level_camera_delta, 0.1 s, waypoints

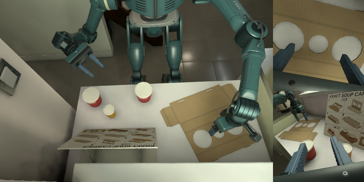R -225 587 431, 75 27 -61, -65 8 -76, 49. L 297 744 209, 0 100 -1, -94 0 -34, 95. Base. Camera 802, -8 88 48, 100 9 0

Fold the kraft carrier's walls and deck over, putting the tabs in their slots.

R620550463501462520500 L500500500500499500500 B500500500
